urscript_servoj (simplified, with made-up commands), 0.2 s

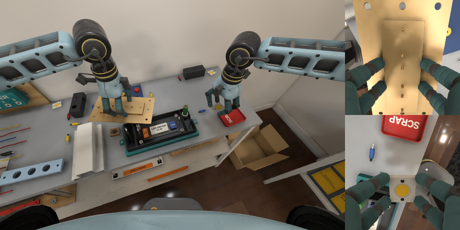R joints 108 46 -110 109 -80 80 25, 453 -171 952, 0 0 -100, -82 -57 0, 32, tips 19 -24 130, 19 24 130, -19 24 130, -19 -24 131. L joints 95 51 -88 115 -85 94 61, 426 173 988, 1 1 -100, 100 -6 1, 44, tips 18 30 130, 19 -30 131, -19 -30 131, -19 30 131. Torso joints 678. Base. Head 0 55. Camera 127 1 1367, 57 0 -82, 0 -100 0
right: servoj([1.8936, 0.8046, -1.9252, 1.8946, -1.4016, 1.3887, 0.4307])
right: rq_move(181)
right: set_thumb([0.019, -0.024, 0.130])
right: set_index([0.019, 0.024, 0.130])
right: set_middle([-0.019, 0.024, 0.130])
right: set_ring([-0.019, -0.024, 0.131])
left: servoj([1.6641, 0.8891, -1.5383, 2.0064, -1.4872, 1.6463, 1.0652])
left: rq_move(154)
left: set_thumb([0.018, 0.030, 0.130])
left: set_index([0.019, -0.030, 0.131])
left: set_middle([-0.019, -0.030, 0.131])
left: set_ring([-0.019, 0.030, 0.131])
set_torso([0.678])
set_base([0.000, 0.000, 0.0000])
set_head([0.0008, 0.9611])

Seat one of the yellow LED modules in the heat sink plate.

right: servoj([1.8966, 0.8069, -1.9233, 1.8963, -1.3987, 1.3911, 0.4320])
right: rq_move(215)
right: set_thumb([0.019, -0.021, 0.130])
right: set_index([0.019, 0.019, 0.129])
right: set_middle([-0.019, 0.017, 0.129])
right: set_ring([-0.019, -0.018, 0.129])
left: servoj([1.7079, 0.6387, -1.5468, 1.9053, -1.4403, 1.6351, 1.4520])
left: rq_move(188)
left: set_thumb([0.018, 0.016, 0.127])
left: set_index([0.019, -0.006, 0.124])
left: set_middle([-0.019, -0.006, 0.124])
left: set_ring([-0.019, 0.006, 0.124])
set_torso([0.677])
set_base([0.000, 0.000, -0.0003])
